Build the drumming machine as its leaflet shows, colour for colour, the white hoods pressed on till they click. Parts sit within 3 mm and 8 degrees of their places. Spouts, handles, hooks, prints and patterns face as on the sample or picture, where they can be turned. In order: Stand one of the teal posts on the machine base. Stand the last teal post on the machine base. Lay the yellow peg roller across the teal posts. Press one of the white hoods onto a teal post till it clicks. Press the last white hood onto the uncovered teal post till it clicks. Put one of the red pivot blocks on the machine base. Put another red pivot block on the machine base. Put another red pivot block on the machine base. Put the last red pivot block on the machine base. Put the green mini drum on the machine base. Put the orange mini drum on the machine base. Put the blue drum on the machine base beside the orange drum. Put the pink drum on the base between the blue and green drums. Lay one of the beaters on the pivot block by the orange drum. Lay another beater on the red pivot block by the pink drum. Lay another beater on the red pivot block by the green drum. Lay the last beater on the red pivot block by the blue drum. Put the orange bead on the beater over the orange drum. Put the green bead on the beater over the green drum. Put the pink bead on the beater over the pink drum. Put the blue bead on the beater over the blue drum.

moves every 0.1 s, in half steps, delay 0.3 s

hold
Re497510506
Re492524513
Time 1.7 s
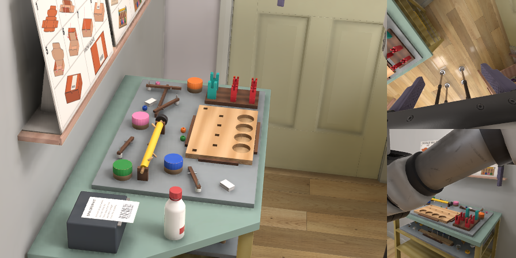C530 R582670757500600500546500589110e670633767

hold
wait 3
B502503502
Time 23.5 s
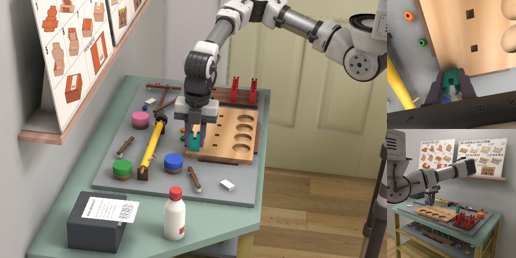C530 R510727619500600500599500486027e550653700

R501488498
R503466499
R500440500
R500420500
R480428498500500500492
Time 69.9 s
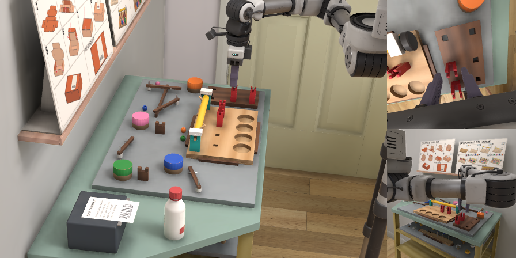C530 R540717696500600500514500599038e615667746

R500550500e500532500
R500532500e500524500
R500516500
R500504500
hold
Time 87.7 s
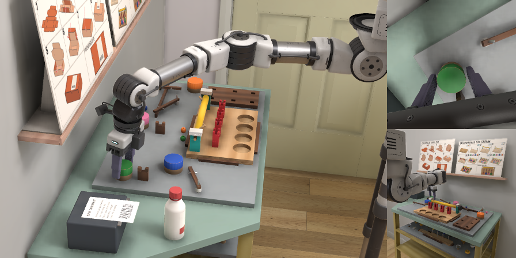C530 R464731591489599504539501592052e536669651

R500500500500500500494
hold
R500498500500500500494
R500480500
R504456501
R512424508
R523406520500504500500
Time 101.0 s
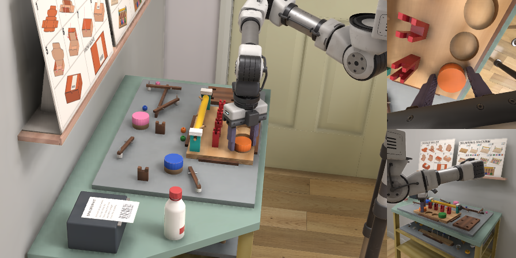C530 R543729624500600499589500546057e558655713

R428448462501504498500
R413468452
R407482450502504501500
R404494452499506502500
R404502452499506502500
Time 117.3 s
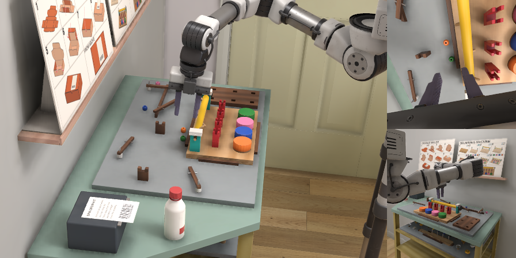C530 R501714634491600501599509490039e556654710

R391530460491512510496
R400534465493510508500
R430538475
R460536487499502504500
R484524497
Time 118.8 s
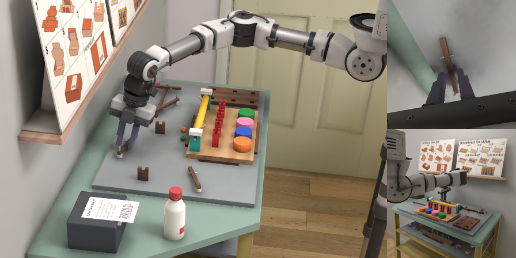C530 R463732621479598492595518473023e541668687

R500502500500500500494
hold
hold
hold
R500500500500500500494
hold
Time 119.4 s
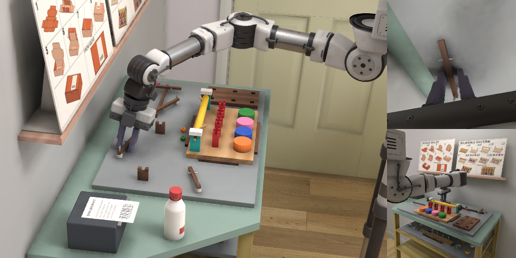C530 R463734621479598492595518473022e541669687

R500500500500500500496
hold
R500496500
R500478500
R501456498500498500497
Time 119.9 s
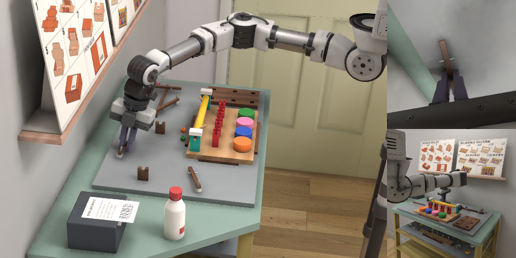C530 R463734621479598492595518473009e541669687

R504440499500490500500
R513432500501478498500
R527438501501468496500
R542446499504464495500
R554458501504462495500
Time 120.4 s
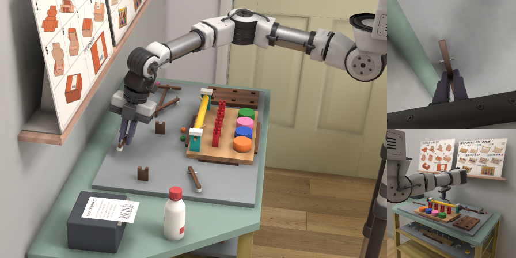C530 R463727620479598492595518475009e542666687

R559464500504460495500
R564472504504460495500e518494535
R566476503504460495500
R568482504504460495500
R568484504504460495500
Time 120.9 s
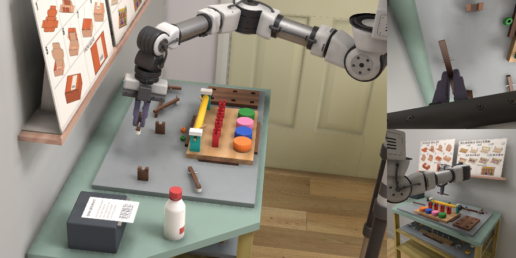C530 R474714621486598489599515506009e545660693

R568486504505460497500
R569486502505460497500
R570488504505460497500
R570488504505460497500
R570490504505460497500
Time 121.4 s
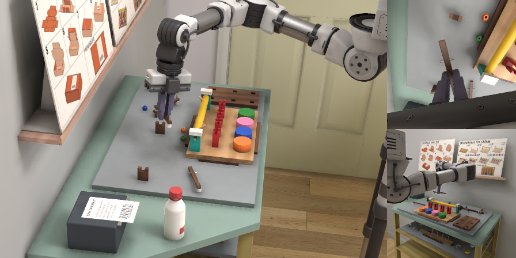C530 R491709622493599489591511540009e549658701

R568490504505460497500
R568492504505462497500
R568494504507462498500
R568502504506460500500
R568506504506460500500
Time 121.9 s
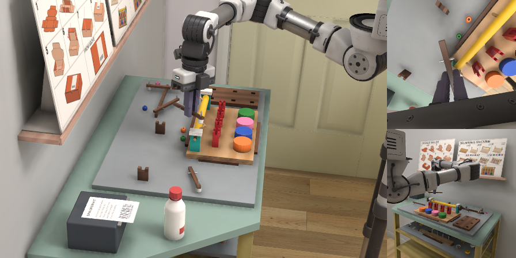C530 R508706623497600492572508569009e553656707

R566516505504460499500
R561524505504460499500
R551540504506460500500
R539550504506462500500
R523552501504468501500
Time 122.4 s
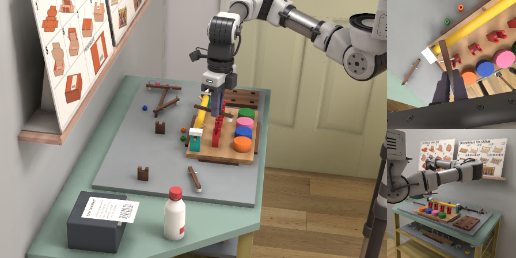C530 R525707624499600496544504590009e556656711

R510542501502476501500
R502524501502486501500
hold
hold
hold
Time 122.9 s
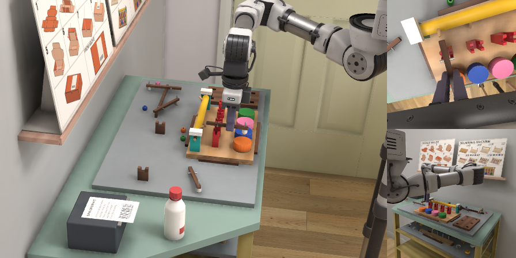C530 R534718625499600500516500599009e557662713

R498504499501500498500
R496508499499500497500
R496514501499500497500
R497514501
R497516501
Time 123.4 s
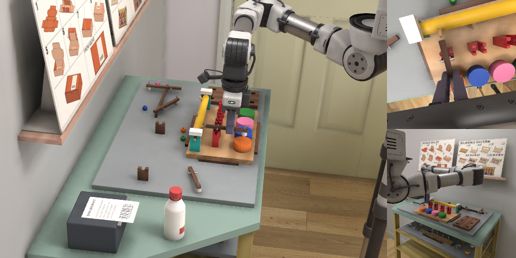C530 R534719625500600500513500599009e556662713

R497522501
R497522501
R497516501501500498504
hold
hold
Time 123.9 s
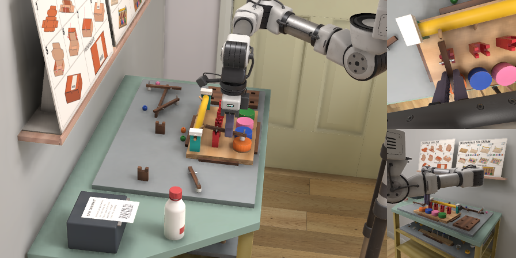C530 R533721624500600500513501599009e556664713

hold
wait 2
R499504502
R499494502501500496500
R502486501498500487500
R506484500497500478500
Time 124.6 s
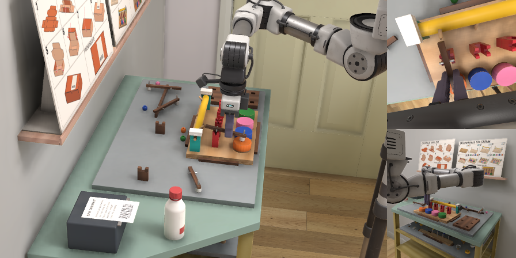C530 R533722624500600499513501599009e556664713

R506490500496500480500
hold
hold
hold
R498504499502500501500
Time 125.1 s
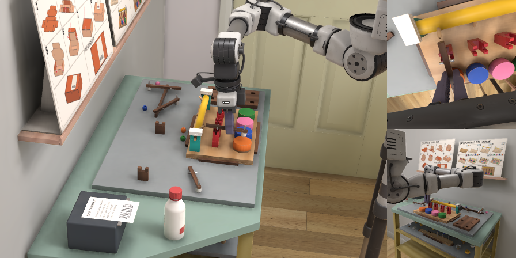C530 R534719625513599498513500599009e556665712

R498508499
R498512499
R498514499
R497518501
R497522501
R497520501
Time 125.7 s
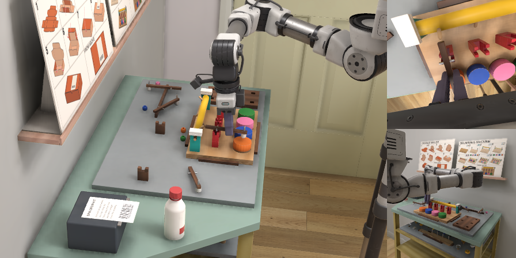C530 R534720625513599499513500599009e555665712

hold
hold
R497500501
R497486501501502498500
R502480501499500489500
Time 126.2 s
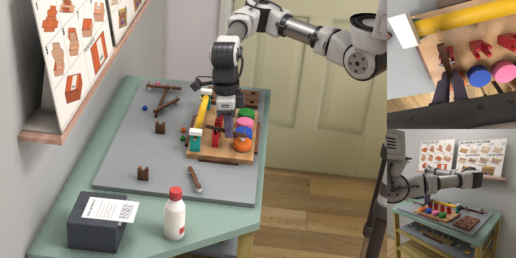C530 R534722624512599498513500599009e555666712

R507480498496500480500
R506490500497500482500
R502498501499500491500
R500500500
hold
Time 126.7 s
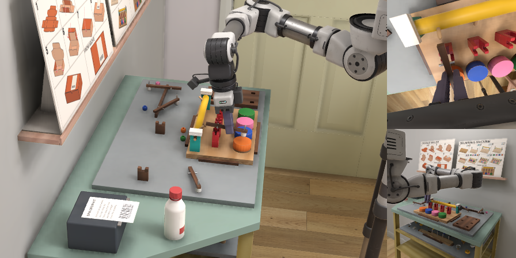C530 R534719624521598497513500599009e555666711

hold
R500508500499500496500
R499514502500500494500
R497518501500500494500
R496518501
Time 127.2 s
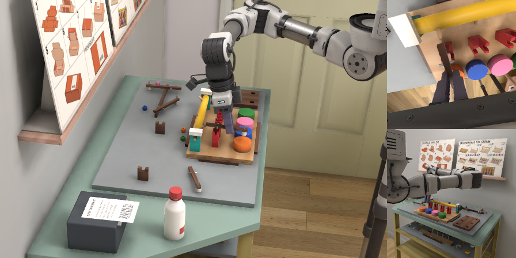C530 R534718624523597497513500599009e554667711

R498518499
R498518499
hold
hold
R500504500
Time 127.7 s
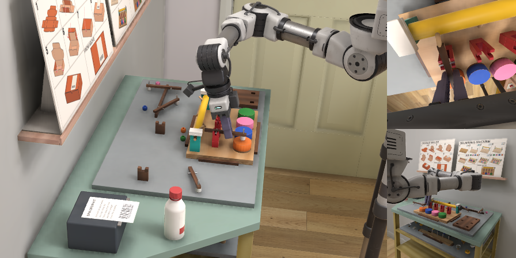C530 R534723625527596497513499599009e554669710

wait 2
R500502500499500502515
R500500500
hold
R500498500
R500482500
R498466499500502500500
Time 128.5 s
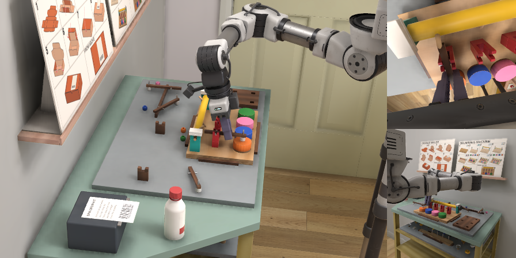C530 R534723624527596497513500599009e554670710

R493460489502514501500
R487466475501524503500
R481480462501532504500
R476490456501536504500
R475500454501538504500
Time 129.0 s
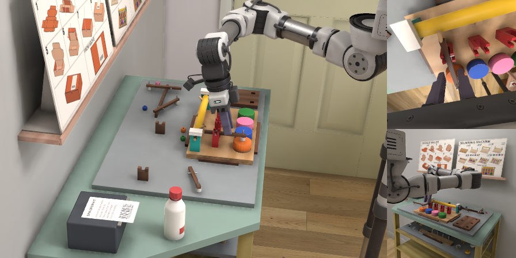C530 R533717623526597496519499598024e553667710

R475504454501538504500
R473506453501538504500
R473506453501538504500
R475508454501538503500
R475508456503538503500
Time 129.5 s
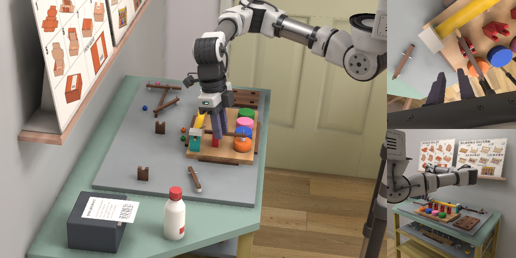C530 R527716612520597490548500587024e550664703

R475508456503538503500
R475510456503538505500
R475512456503538505500
R475512456503538503500
R475512456503538503500
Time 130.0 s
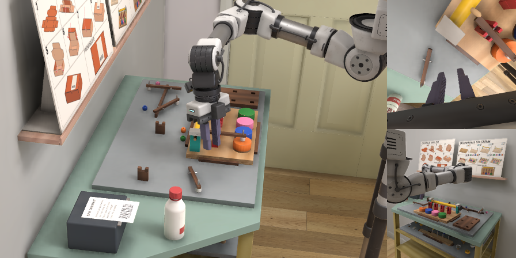C530 R521718601513598486574499567024e545661695

R476516456503538503500
R478520459503538503500
R478524463504536501500
R483526473502530501500
R490526484502520501500
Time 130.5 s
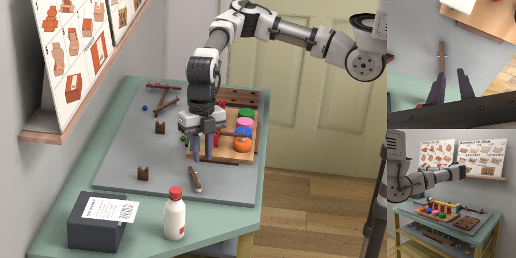C530 R514721590505599486592500539024e542660685

R496518494500510500500
R498508499499504502500
hold
hold
hold
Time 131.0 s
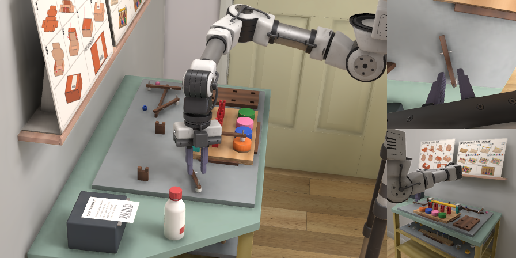C530 R511727585503599487598500521024e539661678

R500526500
R497548501501500498500
R499546502
R497522501
hold
hold
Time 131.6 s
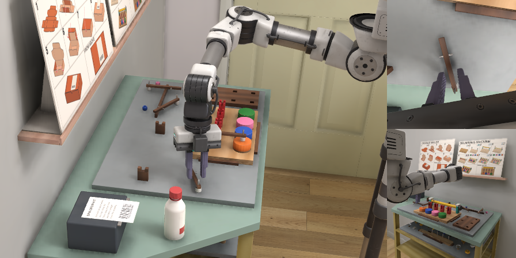C530 R511731585502599487598500520024e539663679

R500500500500500500494
hold
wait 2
R500500500500500500494
hold
R500500500500500500495
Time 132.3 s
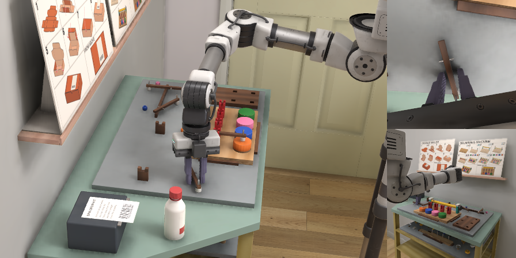C530 R511734586503599487598500520020e539664678

hold
R500500500500500500497
hold
R500496500
R500478500
R502456501500498500500
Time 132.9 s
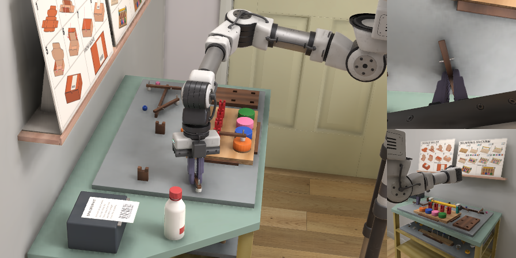C530 R511734586503599487598500520009e539664678

R503430505502488501500
R508416515504476501500
R514418534504466501500
R522432554504462501500
R527452572504460501500
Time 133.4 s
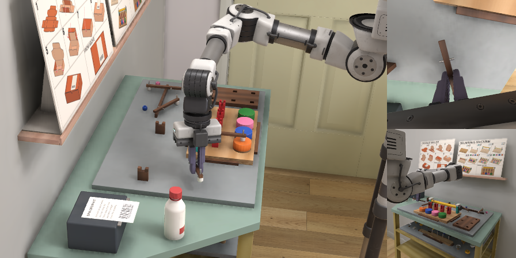C530 R511724586503599488597500525009e540661679

R532466582504460501500
R534482589504460501500
R534490589506460502500
R534496589506458502500
R534498589504458501500
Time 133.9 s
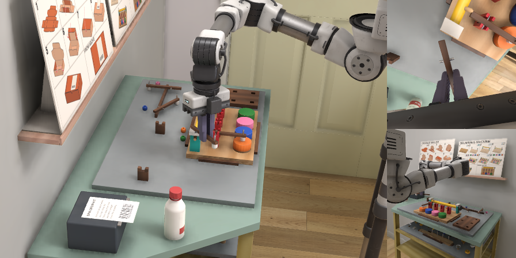C530 R518710602505600492583501555009e545653690

R533502591504460501500
R534502589503460503500
R534504589503460503500
R534504589503460503500
R534506589503460503500
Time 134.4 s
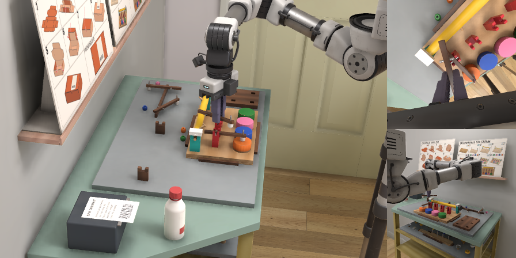C530 R526710624504600497559500581009e555654709

R533510587503460503500
R527522576503462503500
R523532564503464503500
R513538538501476503500
R506538515
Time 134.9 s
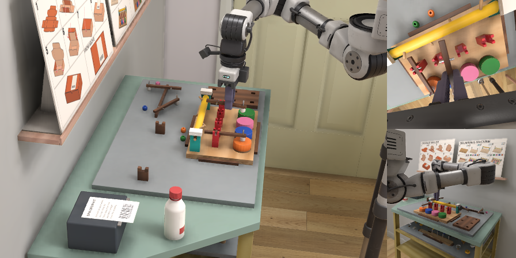C530 R534711646501600500527500596009e572658727

R500526500
hold
hold
hold
R500502500501500498500
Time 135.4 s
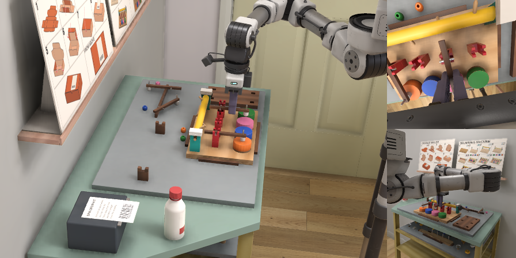C530 R537719653499600500513500599009e579664733

R500508500499500497500
R501512498
R500516500
R500518500
R500516500
R500510500
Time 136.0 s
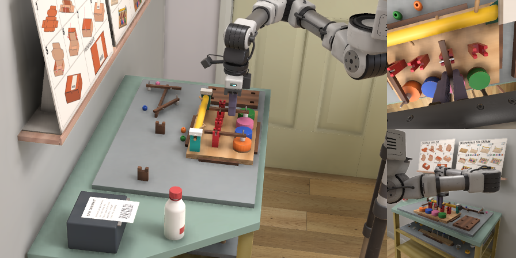C530 R537721653501600500513500599009e579665733

hold
hold
R500500500500500500515
hold
hold
R500496500
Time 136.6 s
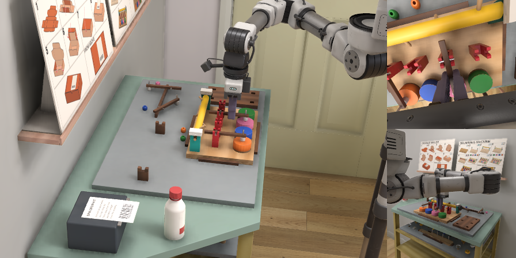C530 R537723653500600500513500599009e579666733

R500482500
R500468500500502500500
R494464506500512500500
R485468512500526500497
R475476517500536500500
